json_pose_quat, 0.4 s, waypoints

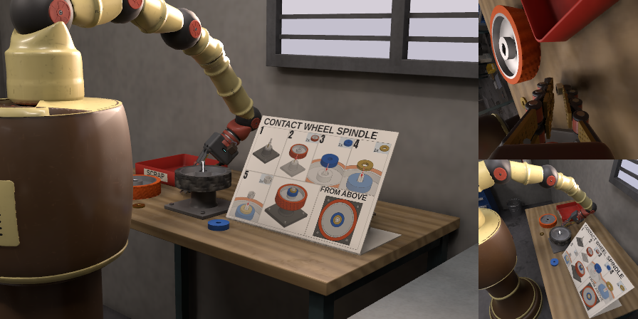R 629 -50 30, -47 53 -70, 47 -52 -71, 14. Base. Camera -1100 -894 512, 91 36 -21, 36 -93 0
{"arm": {"position": [0.629, -0.050, 0.030], "rotation": [0.360, -0.862, -0.329, 0.137], "gripper": 0.014}, "base": [0.000, 0.000, 0.000]}

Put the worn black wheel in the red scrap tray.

{"arm": {"position": [0.632, -0.054, 0.033], "rotation": [0.359, -0.863, -0.329, 0.137]}}
